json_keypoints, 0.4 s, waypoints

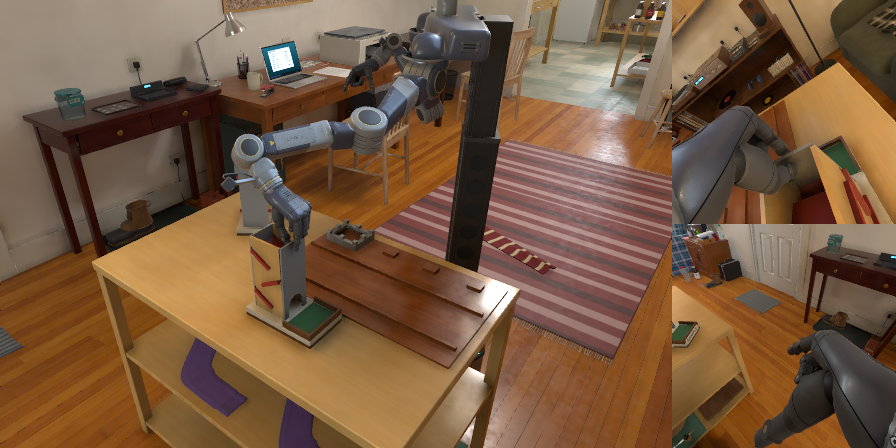R 336 -335 302, 6 57 -82, 100 -10 0, 72, tips 15 -12 123, 15 106 124, 6 44 74, -10 40 66, -21 39 59. L 348 706 219, -9 7 -99, 92 -38 -10, 0, tips 15 -36 124, 17 -54 126, 6 -45 63, -10 -43 56, -22 -42 51. Base. Camera 86 1652 839, 15 -85 -50, -99 -17 0
{"right": {"points": [329.5, -403.3, 400.0, 290.3, -330.3, 301.7, 381.9, -339.3, 301.6], "thumb": [15.0, -12.4, 122.9], "index": [15.0, 105.6, 123.7], "middle": [6.3, 43.6, 74.1], "ring": [-9.6, 40.4, 65.9], "little": [-21.0, 39.5, 59.2]}, "left": {"points": [358.4, 698.4, 338.8, 357.4, 702.4, 218.4, 339.0, 710.1, 220.5], "thumb": [15.1, -36.4, 124.0], "index": [16.6, -53.7, 125.9], "middle": [6.2, -44.7, 62.7], "ring": [-10.1, -43.3, 55.7], "little": [-21.9, -41.5, 51.1]}, "base": [0.0, 0.0, 0.000]}

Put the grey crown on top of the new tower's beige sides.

{"right": {"points": [329.3, -403.0, 400.1, 290.2, -330.0, 301.8, 381.8, -339.0, 301.7], "thumb": [15.2, -12.5, 122.9], "index": [15.1, 105.7, 123.6], "middle": [6.3, 43.5, 73.4], "ring": [-9.7, 40.4, 65.8], "little": [-20.7, 39.5, 59.2]}, "left": {"points": [358.2, 698.7, 338.3, 362.2, 700.6, 217.5, 335.2, 711.7, 220.4], "thumb": [15.0, -29.8, 123.9], "index": [15.6, -64.0, 124.9], "middle": [6.2, -43.5, 69.3], "ring": [-10.1, -41.5, 61.2], "little": [-21.4, -39.9, 55.8]}}
